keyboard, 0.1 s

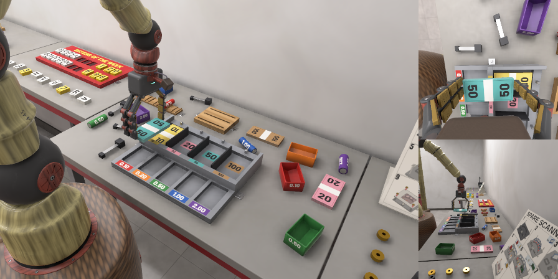R -169 542 782, -5 100 -5, 55 8 83, 119. Base. Camera 630, 2 60 80, 100 -4 0

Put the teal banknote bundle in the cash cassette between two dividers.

> d26 s5 k1 j1 x6
